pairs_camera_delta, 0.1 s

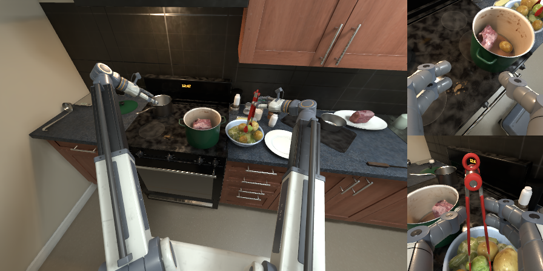R 287 -182 807, -62 -30 73, 76 -44 47, 18, tips 0 -17 145, 12 17 146, -12 19 146. L -275 -194 799, 61 25 76, 60 49 -64, 60, tips 0 39 145, 12 -38 147, -12 -38 147. Camera 740, 0 -73 -69

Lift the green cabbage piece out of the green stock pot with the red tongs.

R: position x=+0 y=+16 z=+14 rotation rx=+0.0 ry=+0.9 rz=+0.8 grip=-15 thumb thumb_x=+0 thumb_y=+20 thumb_z=-9 index index_x=+0 index_y=-16 index_z=-6 middle middle_x=+0 middle_y=-17 middle_z=-6 | L: grip=+1 thumb thumb_x=+0 thumb_y=+0 thumb_z=+0 index index_x=+0 index_y=+0 index_z=+0 middle middle_x=+0 middle_y=+0 middle_z=+0
